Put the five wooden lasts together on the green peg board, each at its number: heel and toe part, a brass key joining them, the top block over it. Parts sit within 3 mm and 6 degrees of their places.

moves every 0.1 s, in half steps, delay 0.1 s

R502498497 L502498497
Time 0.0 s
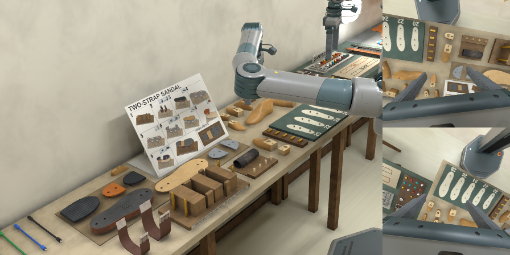C527 R642690782500600500456500410128e727623791 L543699698500600500456500410128e533647615

hold
R501498498
R502500501499502502500
R505502503499504502500
R506506506498506503500
R507510507495508504500e510522504 L501498498
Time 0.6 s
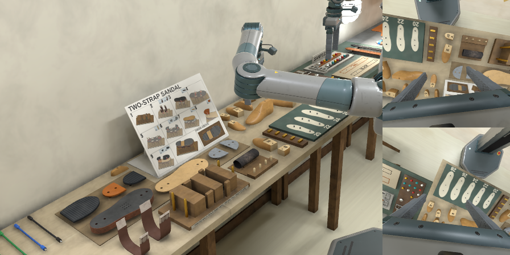C527 R642690783499600499455499411128e727624791 L543699698500600500456500410128e533647615

R506512509495510504500
R505514510494510506500
R505518510494512506500e515540507
R504522512491512506500e515544507
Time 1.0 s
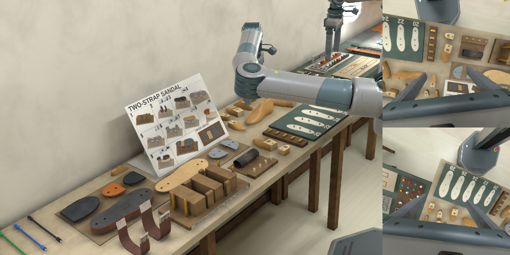C527 R643693785496600496450494414128e730629792 L543699698500600500456500410128e533647615

R503526511490512505500e511548509
R498530508490512505500e507556511
R494532506490512505500e502560513
R491536504490512505500e499568513
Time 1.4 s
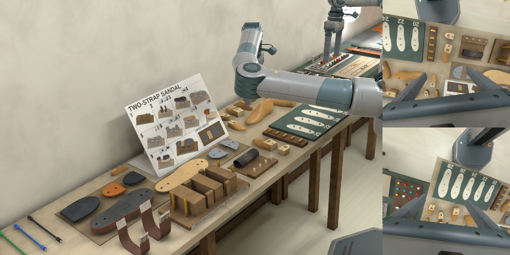C527 R643698787492599490444487418128e733638793 L543699698500600500456500410128e533647615

R485538502487512506500e493572515
R479542499487510506500e485578517
R472542492485508505500e477584519
R465544488486506503500e468588518
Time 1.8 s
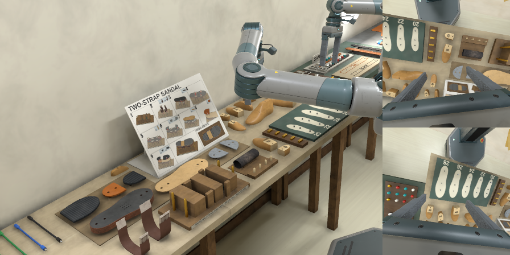C527 R639705788487598482439478424128e732650795 L543699698500600500456500410128e533647615

R456542484486506503500e457586520 Le502500501
R449542480488502504500e448580520
R439538474489500503500e438576521
R432536470490498501500e426572520
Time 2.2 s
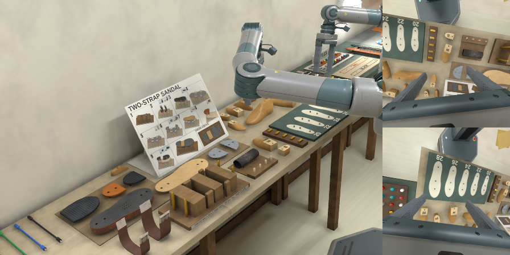C527 R632713786485595474438471428128e727663798 L543699698500600500456500410128e533647615

R428530468493496500500e416560519
R426526464494494499500e412552516
R423520462496494500500e409540514
R422514459498492499500e403528513
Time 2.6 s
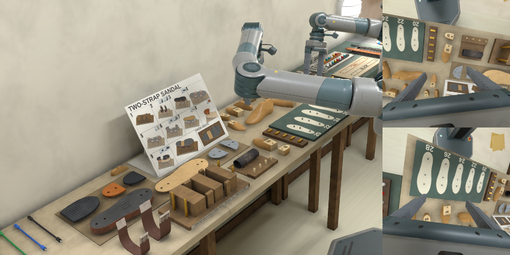C527 R619719780486594469439467427128e713674802 L543699698500600500456500410128e533646615

R422508459501492498500e398520510
R423504457505490496500e394512508
R425500458507490497500e396502504
R426496459509490496500e397488503
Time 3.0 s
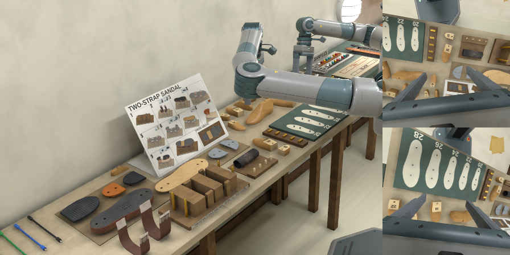C527 R605721773490595469443469424128e696678804 L543699698500600500456500410128e533646615

R430490461511490497500e400480499
R435486465514490497500e403470497
R440484468514490497500e410468494
R444480473515490495500e414464491
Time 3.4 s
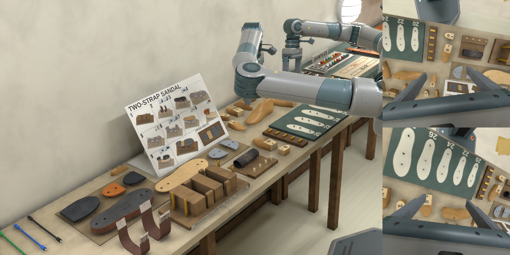C527 R592720767494597475447476419128e678675804 L543699698500600500456500410128e533647615

R447480475517492496500e422464489
R453478478518492497500e426462487
R458478481517494499500e436460486
R463478484515496498500e441458485 Le501504503
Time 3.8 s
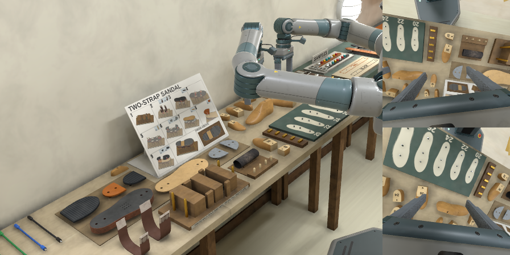C527 R583717763498599484451485414128e664668802 L543699698500600500456500410128e533646615

R467478489515496498500e447458486
R471480489515496498500e453466485
R476478493514496499500e457470485
R481482493512498500500e470470488
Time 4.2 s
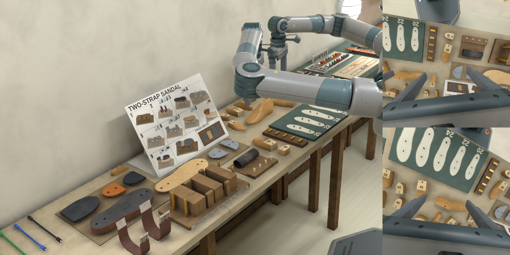C527 R577713761500600494453494412128e655661800 L543699698500600500456500410128e533646615

R484484495509498501500
R489488495507500500500
R493490496
R498494496503500499500
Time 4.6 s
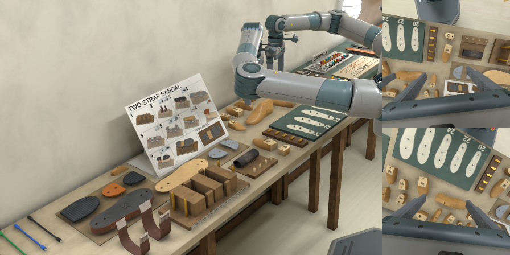C527 R574711761500600499454499411128e650657798 L543699698500600500456500410128e533647615

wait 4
R502496497
R503496495
hold
hold
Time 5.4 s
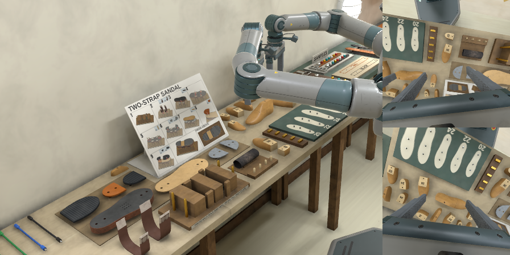C527 R574710760500600500454500411128e649656798 L543699698500600500456500410128e533647615

hold
R489498495 L494494487
R474498496500500500485 L486490473502500501500
R447498495 L471480447502500504500
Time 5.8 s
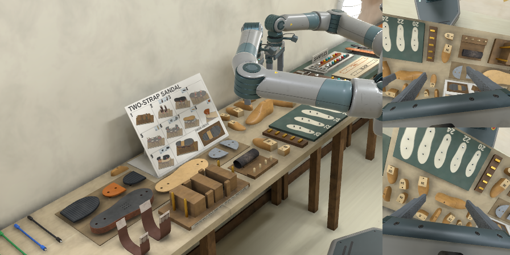C527 R573710760500600500454500411127e649656797 L543699697500600500456500410128e533647615

R420498496502500501460 L458472423502500504500e492468422
R387500494 L444462397502500504500e493456393
R360508494502500501464 L432454378504500505500
R344526493 L426452368503500507500
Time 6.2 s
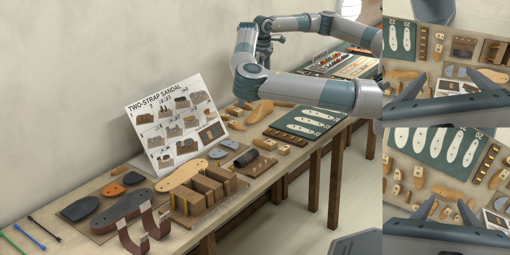C527 R558711760500600500454500411060e638656792 L535694683498600501456500410128e532642602

R336548495 L426450365503500507500
R343576495 L426450365501500506500
R357596496 L426450365501500506500e518492379
R387604496 L426450365502500508500e528472381
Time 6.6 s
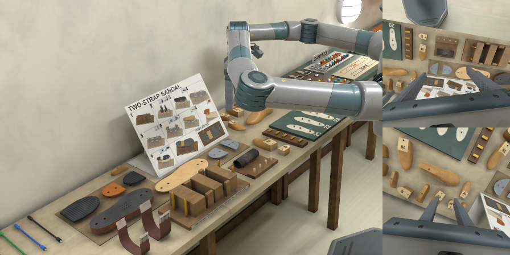C527 R530720759501600499454500411047e616658776 L521686660494600504456501410128e532640578

R416598500 L426448365502500508500e534472387
R448574501 L427446363502500508500e534482399
R473550502 L427448363503500507500e532496409
R490526501 L426448365503500507500
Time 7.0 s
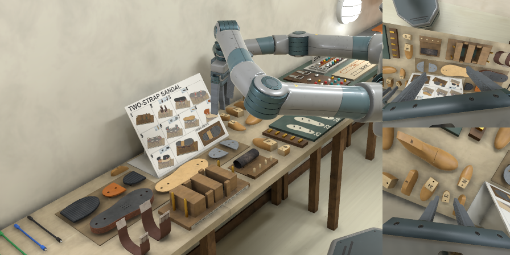C527 R515736758501600500454500411047e601667759 L507677636490599506456501410128e538636557

L426448365502498508500
L425448367502498508500
R503498502 L426450368500498507500
L432454381500500507500
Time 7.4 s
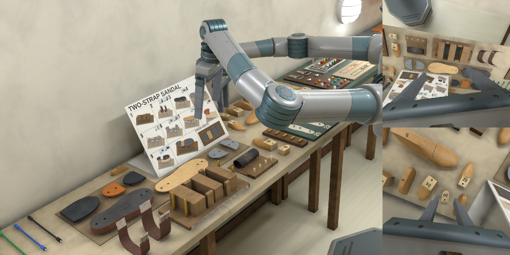C527 R514739758500600500454500411047e600668758 L494668612486599508456501410128e544636542

L444460397500500507500
L459468425
L474478451
L487488475
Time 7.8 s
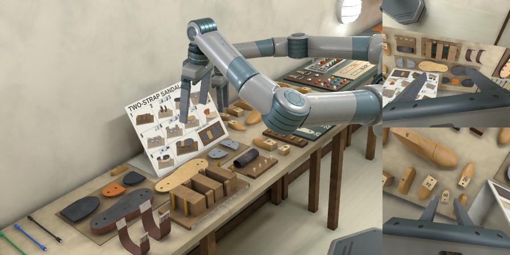C527 R514739758500600500454500411047e600668758 L484662594483598509456501410128e548637535

hold
hold
hold
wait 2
R504498500 L505496503
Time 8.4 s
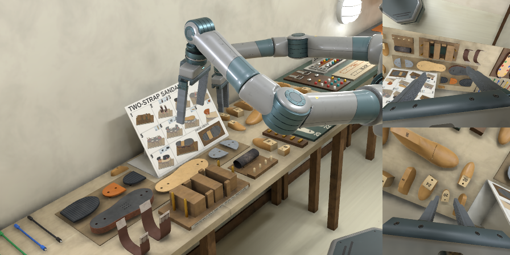C527 R514739758500600500454500411047e600668758 L483661592483598508456500410128e548636535

R505498503 L507494504e501494503
L507494504502500501500
hold
hold
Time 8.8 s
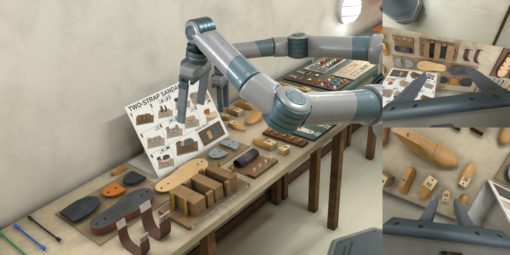C527 R514739759500600500454500411047e600668758 L483661592482598509456500410128e548636535

hold
R504522500500498500500
R505546503
R505564503
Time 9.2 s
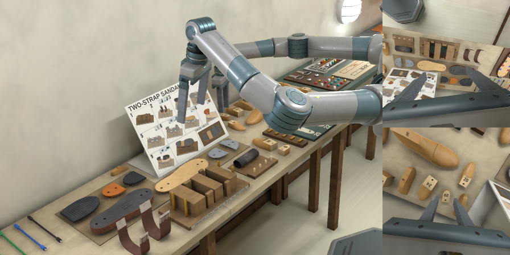C527 R515741759500600500454500411047e600669758 L483661592482598509456500410128e549636534

R503562502
R503544499
R503524499
hold
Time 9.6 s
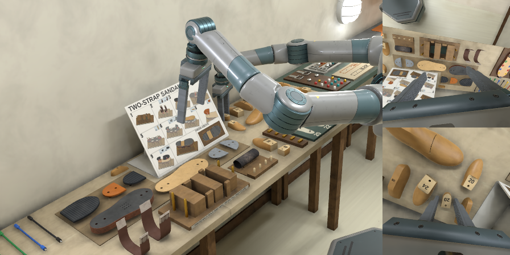C527 R514751759500600500455500411047e600675757 L483661592482598509456500410128e549636534

R504502500500500500460
R504498500500500500460
R504498500500500500465
hold
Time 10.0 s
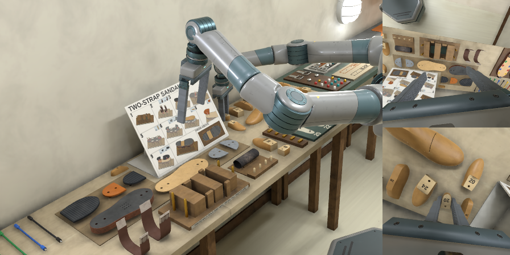C527 R515751759500600500455500411031e600675756 L483661592482598509456500410128e549636534

R504496500
R504484500
R504464500
R513428494
R526402488500502500500
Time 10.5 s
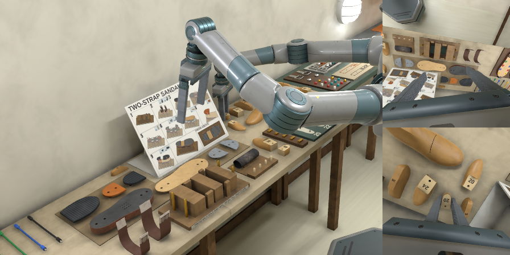C527 R515749759500600500455501411031e600674757 L483661592482598509456500410128e549636534

R549396474499504502500
R574414461498506499500
R598444448498506499500
R615472439498508499500
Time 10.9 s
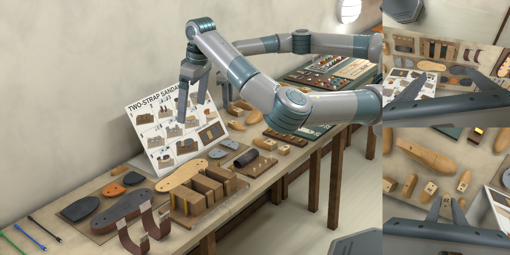C527 R521733755499600501453500412031e607666767 L483661592482598509456500410128e549636534

R634490427497510498500
R649498418497514498500
R659500413498516496500
R663500410498518496500
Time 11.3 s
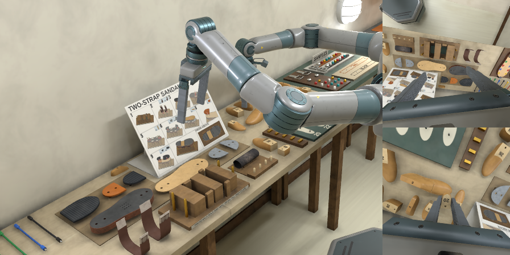C527 R543729743499600501448500415031e620665780 L483661592482598509456500410128e549636534

R663500410498516496500e552502537
R663500410498516496500
R659500413498514496500
R655500417498514496500
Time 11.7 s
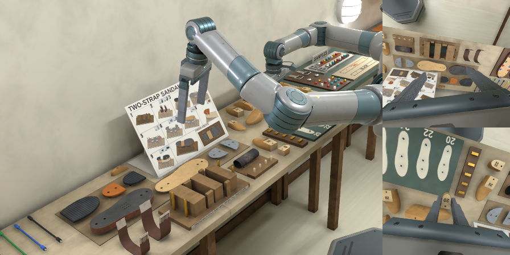C527 R571730728499600501440500420031e631666788 L483661592482598509456500410128e549636534

R637502427499512497500
R615504439
R585518454498506499500
R558536467497504498500
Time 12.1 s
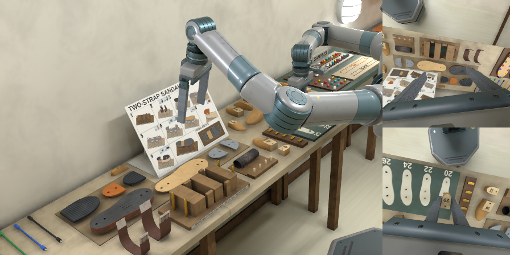C527 R595730715499600501434500425031e633667790 L483661592482598509456500410128e549636534

R533556480
R516566493e505546496
R508562498e505540496
R503546499e506530499
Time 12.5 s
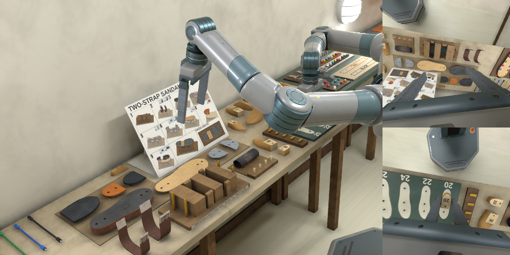C527 R602738711500600500433500426031e634674789 L483661592482598509456500410128e549636535

R503528499e502518497
hold
hold
hold
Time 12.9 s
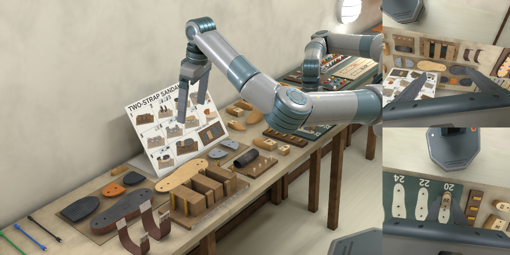C527 R602745710500600500433500426031e634677789 L483661592482598509456500410128e549636534

hold
hold
hold
R501498503
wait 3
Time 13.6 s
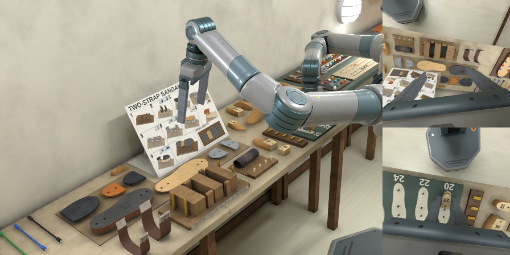C527 R602745711500600500433500426031e634677789 L483661592482598509456500410128e549636534

R500500500500502500500
R498504499500504500500
R498506499
R500510500
R502512501
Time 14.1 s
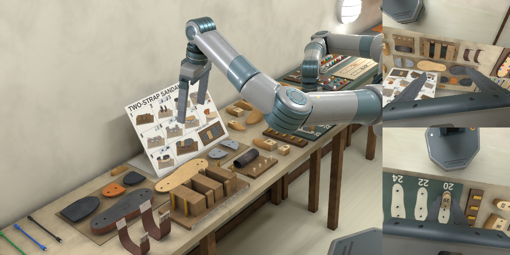C527 R602745710500600500431500427031e634678789 L483661592482598509456500410128e549636534

R503514499
R503514499
R502512501
hold
